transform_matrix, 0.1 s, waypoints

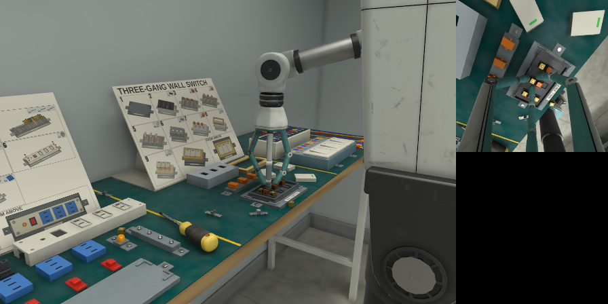R 411 -419 27, 0 0 -100, -100 0 0, 19, tips 0 -12 198, 15 8 200, -16 9 200. Base. Camera -28 354 359, 57 -77 -27, -80 -59 1
matrix: -0.001 -1.000 -0.002 0.411 -1.000 0.001 0.001 -0.419 -0.001 0.002 -1.000 0.027; gripper: 0.019; thumb: 0.000 -0.012 0.198; index: 0.015 0.008 0.200; middle: -0.016 0.009 0.200
base: 0.000 0.000 0.000

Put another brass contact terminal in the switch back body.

matrix: -0.002 -1.000 0.000 0.412 -1.000 0.002 0.001 -0.420 -0.001 0.000 -1.000 0.027; gripper: 0.026; thumb: 0.000 -0.024 0.200; middle: -0.016 0.009 0.199
